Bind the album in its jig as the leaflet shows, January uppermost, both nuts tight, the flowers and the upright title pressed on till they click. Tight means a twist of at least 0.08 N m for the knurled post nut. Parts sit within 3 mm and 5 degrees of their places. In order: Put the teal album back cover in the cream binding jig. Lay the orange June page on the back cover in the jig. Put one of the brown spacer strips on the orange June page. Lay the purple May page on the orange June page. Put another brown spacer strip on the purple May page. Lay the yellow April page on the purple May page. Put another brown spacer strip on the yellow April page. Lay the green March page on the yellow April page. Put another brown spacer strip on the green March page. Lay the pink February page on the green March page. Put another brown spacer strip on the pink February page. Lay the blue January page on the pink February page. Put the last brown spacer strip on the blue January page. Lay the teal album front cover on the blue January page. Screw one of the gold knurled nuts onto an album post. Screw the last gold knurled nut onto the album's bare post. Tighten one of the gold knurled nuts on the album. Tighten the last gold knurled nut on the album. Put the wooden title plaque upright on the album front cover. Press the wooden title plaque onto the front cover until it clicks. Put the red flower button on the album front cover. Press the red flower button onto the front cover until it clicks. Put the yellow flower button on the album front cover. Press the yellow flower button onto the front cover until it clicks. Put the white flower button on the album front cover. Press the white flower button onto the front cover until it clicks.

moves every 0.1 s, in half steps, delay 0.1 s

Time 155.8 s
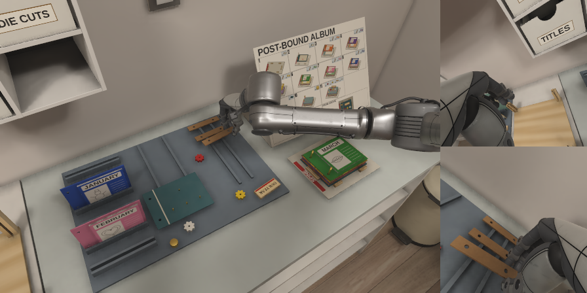C548 R511660414500600500446500584016t516533634i525565636m506566635r488559631e610612366 L404578282500600500581500441103t509510633i525388635m507387635r489387631e430553180

R523466477482488495500
R532454468473482491500t500508498
R538442460465476488500t500508498
R542434454461474486500t500508498
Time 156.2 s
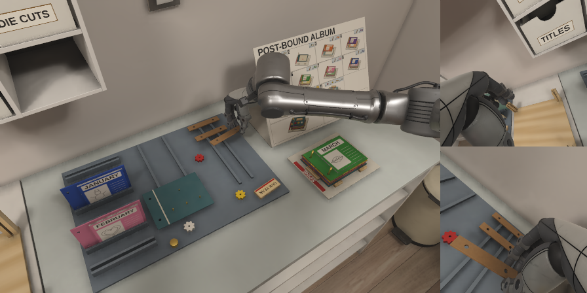C548 R516652408506599484437516576016t516533634i525565636m506566635r488559631e614605370 L404578282500600500581500441103t509510633i525388635m507387635r489387631e430553180

R545432451459472486500t500508498
R548438455461470488500t500508498
R548450461470468494500t500508498
R548466469480464499500t500508498
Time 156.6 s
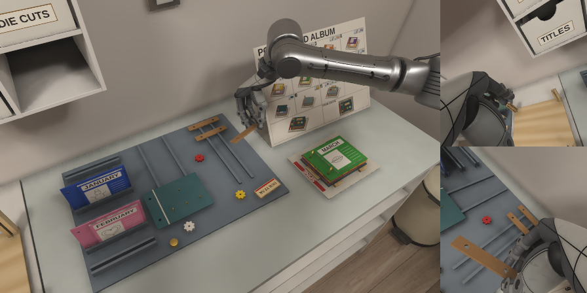C548 R527639397521590461426540553016t516533634i525565636m506566636r488559631e620592376 L404578282500600500581500441103t509510633i525388635m507387635r489387631e430553180

R549486477490460507500t500508498
R551502485499458512500t500508498
R554512491505458518500t500508498
R556518493507456522500t500508498
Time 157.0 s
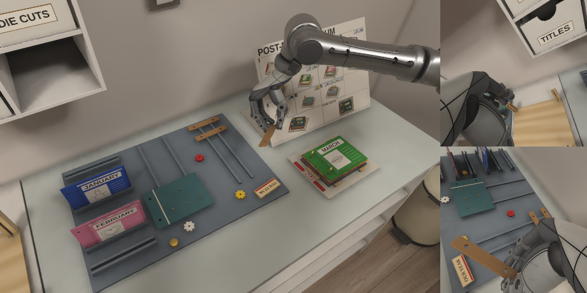C548 R538637394527590465411537527016t516533634i525565636m506566636r488559631e629587376 L404578282500600500581500441103t509510633i525388635m507387635r489387631e430553180

R556520495507456522500t500508498
R554520495509456522500t500508498
R554520493509456524500t500508498
R556520493509456522500t500508498
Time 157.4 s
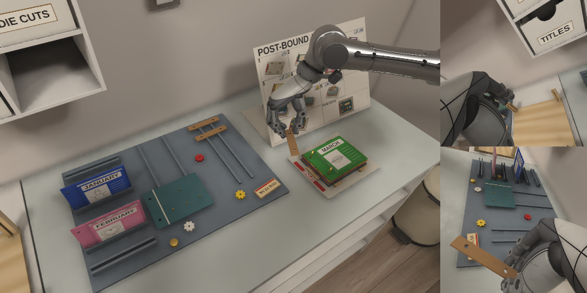C548 R549642393520596480402519496016t516533634i525565636m506566636r488559631e642585370 L404578282500600500581500441103t509510633i525388635m507387635r489387631e430553180

R556520495509456522500t500508498
R554520495507456522500t499508498
R548518495507460520500t499508498
R542516496507466516500t499508498
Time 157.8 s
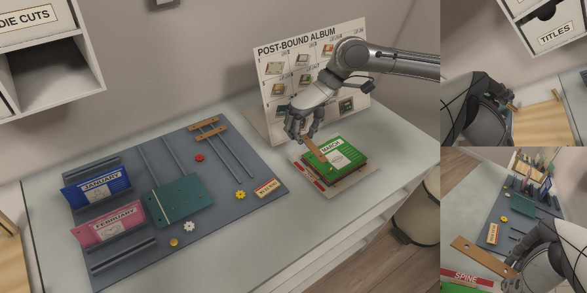C548 R560647393508599491406504465016t516533634i525565636m506566636r488559631e652585364 L404578282500600500581500441103t509510633i525388635m507387635r489387631e430553181

R532512496507474512500t499508498
R522508497504482508500t499508498
R514502497502490504500t499508498
R508500498t499508498
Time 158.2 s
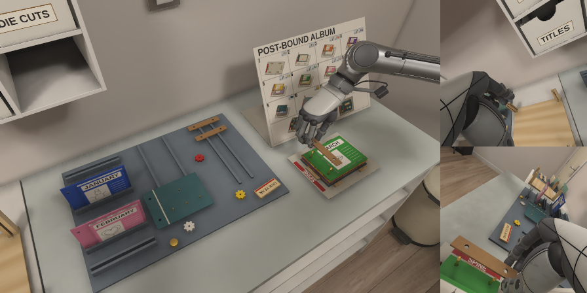C548 R566650393500600496414498449016t516533634i525565636m506566636r488559631e656586360 L404578282500600500581500441103t509510633i525388635m507387635r489387631e430553181

Rt499508498
Rt499508498
Rt499508498
Rt499508498i500495498
R500498498500498500500t499508498
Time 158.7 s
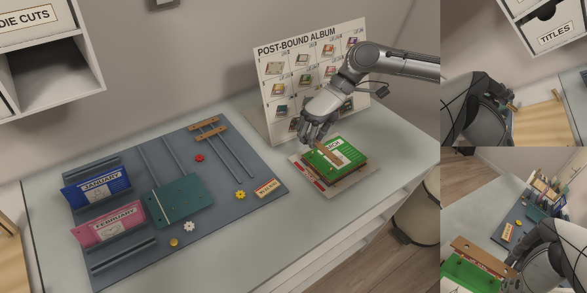C548 R567650393500600496414498449016t516533634i525565636m506566636r488559631e656586360 L404578282500600500581500441103t509510633i525388635m507387635r489387631e430553181

R500500498t499508498
R500502496t499508498
R500506496t499508498
R500510496t499508498
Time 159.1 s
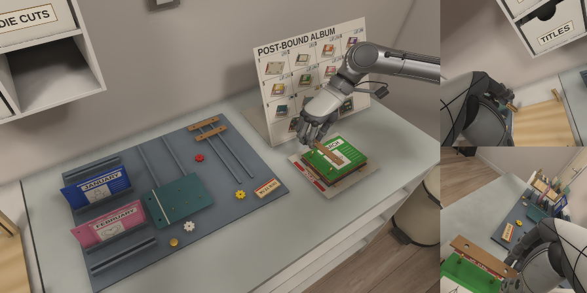C548 R567651393500600496415498448016t516533634i526565636m506566636r488559631e656586360 L404578282500600500581500441103t509510633i525388635m507387635r489387631e430553181

R500514498498500502500t499508498
R500516498t499508498
R500516496t499508498
R500514496t499508498
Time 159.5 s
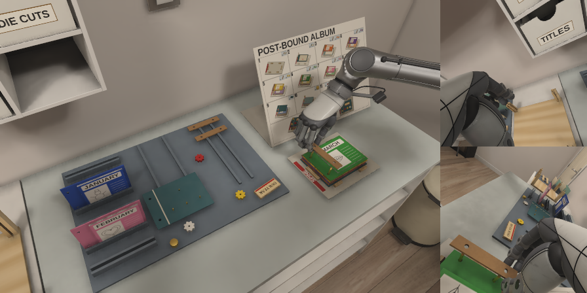C548 R566654393499600495415497448016t516533634i526565636m506566636r488559631e655588360 L404578282500600500581500441103t509510633i525388635m507387635r489387631e430553181

R500514498t499508498
R500512498t499508498
R500510498t499508498
R500506498t499508498
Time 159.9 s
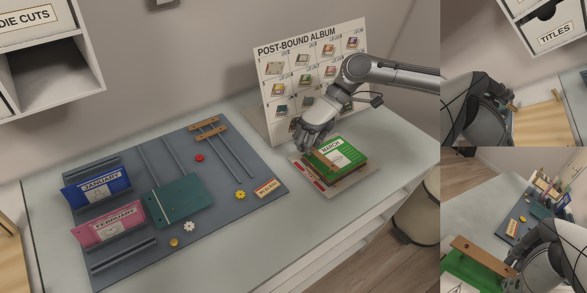C548 R566658392499600495415497448016t516533634i526565636m506566636r488559631e654590359 L404578282500600500581500441103t509510633i525388635m507387635r489387631e430553181

R502504498t499508498
R502502498t499508498
Rt499508498
R500498498t499508498
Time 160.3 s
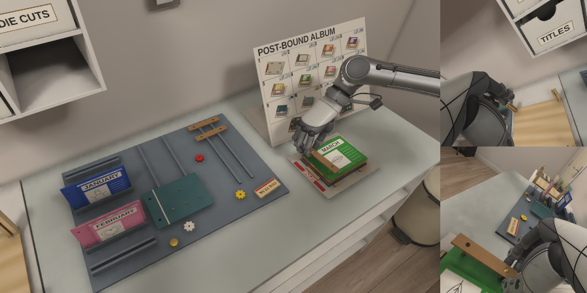C548 R566659392499600495415497448016t516533634i526565636m506566636r488559631e654591359 L404578282500600500581500441103t509510633i525388635m507387635r489387631e430553181

Rt499508498
Rt499508498
Rt499508498
R502494498502500500500t499508498
R502492496504500502500t499508498
R502488496506500504500t499508498
R502486496508500506500t499508498
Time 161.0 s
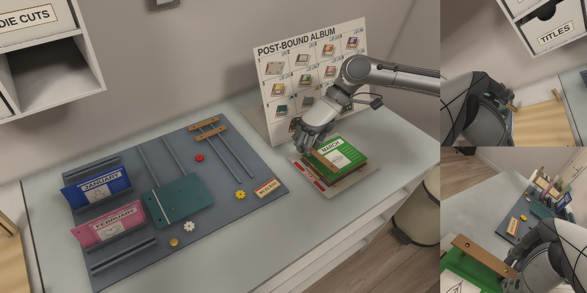C548 R566658392499600496415497448016t516533634i526565636m506566636r488559631e654591359 L404578282500600500581500441103t509510633i525388635m507387635r489387631e430553181

R502486496508502504500t499508498
R500490496506502504500t499508498
R502494498502500502500t499508498
R502498498t499508498
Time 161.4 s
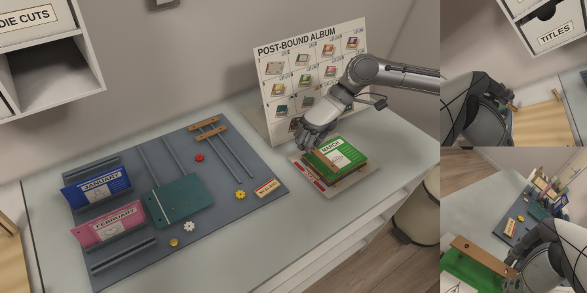C548 R566656392496600502414497449016t516533634i526565636m506566636r488559631e657590357 L404578282500600500581500441103t509510633i525388635m507387635r489387631e430553181

R500502498t499508498
R500504498t499508498
R500504498t499508498
R502506496t499508498
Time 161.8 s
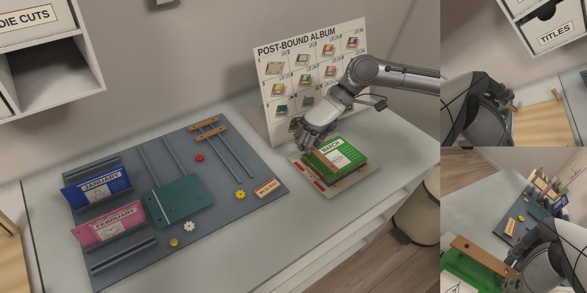C548 R566657392496600501414497448016t516533634i526565636m506566636r488559631e657590357 L404578282500600500581500441103t509510633i525388635m507387635r489387631e430553181

R502506498t499508498
R500504498t499508498
R500504498t499508498
R502504498t499508498
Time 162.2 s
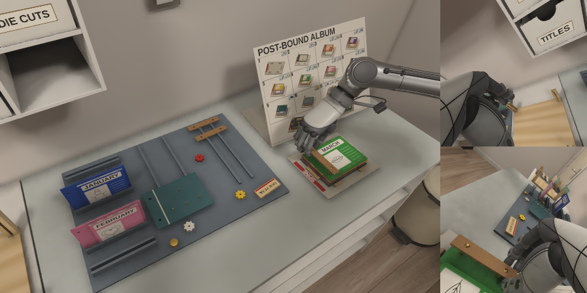C548 R566658392496600501414497448016t516533634i526565636m506566636r488559631e657591357 L404578282500600500581500441103t509510633i525388635m507387635r489387631e430553181

R502502498t499508498
Rt499508498
R500500498t499508498
Rt499508498
